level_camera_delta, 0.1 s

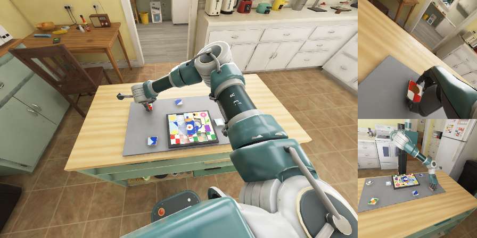R -186 549 493, 0 100 0, -7 0 100, 27, tips 15 17 124, 15 76 125, 6 44 71, -10 40 63, -21 39 56. Base. Camera 575, 0 81 58, 100 0 0

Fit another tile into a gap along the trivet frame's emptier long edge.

R500487500500500500485t501508499i501492499m500500497r500500498l500500498 B500500500
